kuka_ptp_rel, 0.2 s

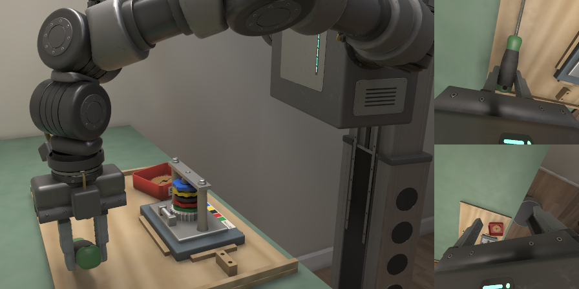R joints 144 19 -136 94 -64 48 -159, 530 -240 1169, 0 0 -100, -71 -70 0, 110. L joints 107 30 -128 74 -65 22 58, 618 349 911, 0 -1 -100, -97 -24 0, 32. Torso joints 707. Camera 589 906 1239, -26 -92 -30, -96 27 0

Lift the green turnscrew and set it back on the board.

R: PTP_REL {A1 0.04, A2 -0.05, A3 0.02, A4 -0.02, A5 -0.03, A6 0.06, A7 0.01}
L: PTP_REL {A1 -3.22, A2 0.78, A3 1.94, A4 -1.23, A5 0.03, A6 -2.32, A7 -1.39}
L: GRIP(27.1)
